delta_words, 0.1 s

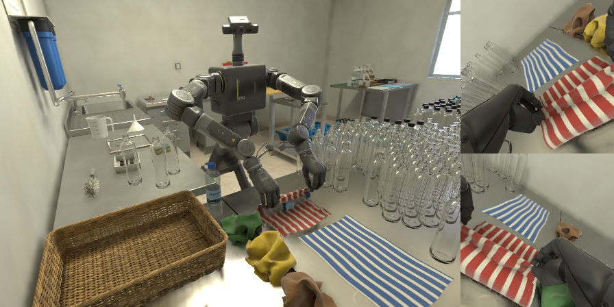R 135 524 779, 16 99 6, 50 -3 -87, 0, tips 15 45 122, 21 57 126, 4 54 124, -13 51 122, -27 53 109. L 311 524 880, 1 100 -2, -50 2 87, 0, tips 19 -47 121, 23 -59 126, 4 -53 124, -13 -51 122, -28 -52 109. Base. Camera 604, -2 38 93, 100 4 0

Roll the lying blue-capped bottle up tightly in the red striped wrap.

R near 1t501507497i499493497m500499500r500500500l500500500 L near 1 tipaway 0 open 1t500483492i498518493m500505497r500500500l500500500 B500500500
